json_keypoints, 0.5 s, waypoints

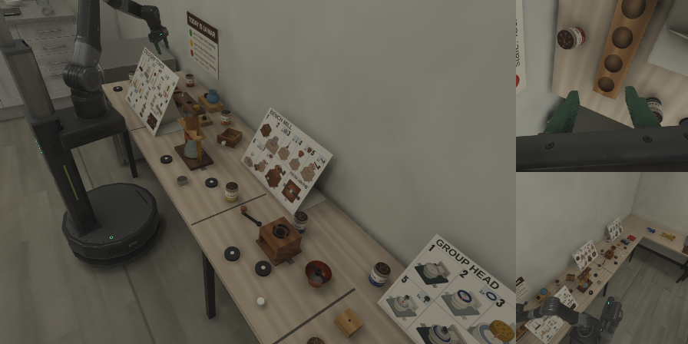R 603 223 276, 28 11 -95, -93 -21 -30, 56. Base. Camera -330 -1575 982, 55 54 -64, 74 -67 7
{"arm": {"points": [569.3, 209.5, 390.4, 638.2, 231.0, 287.2, 567.2, 215.2, 264.6]}, "base": [0.0, 0.0, 0.000]}

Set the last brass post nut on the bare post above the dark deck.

{"arm": {"points": [589.9, 49.4, 302.1, 646.3, 62.8, 190.3, 575.1, 39.0, 177.5]}}
